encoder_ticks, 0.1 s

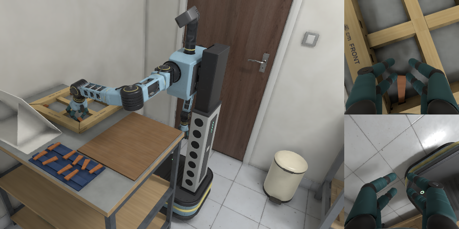R joints 22 32 -118 56 -162 20 131, 150 -281 373, 0 0 -100, -83 56 0, 20, tips 19 -18 131, 19 18 131, -19 18 131, -19 -18 131. L joints 89 98 -96 101 -84 59 -108, 448 495 876, 39 -13 -91, -33 -95 0, 27, tips 19 21 131, 19 -22 131, -19 -16 133, -19 17 133. Torso joints 633. Base. Camera -518 1255 1634, 39 -75 -53, -86 -50 8
2301,2408,701,2689,208,2270,3536,20,19,-18,131,19,18,131,-19,18,131,-19,-18,131,3056,3166,952,3200,1092,2721,815,27,19,21,131,19,-22,131,-19,-16,133,-19,17,133,633,0,0,2048

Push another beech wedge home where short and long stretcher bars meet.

2301,2408,701,2689,208,2270,3536,20,19,-18,131,19,18,132,-19,18,132,-19,-18,132,3054,3183,953,3215,1093,2720,812,27,19,21,131,19,-21,131,-19,-3,128,-19,3,129,633,0,0,2048
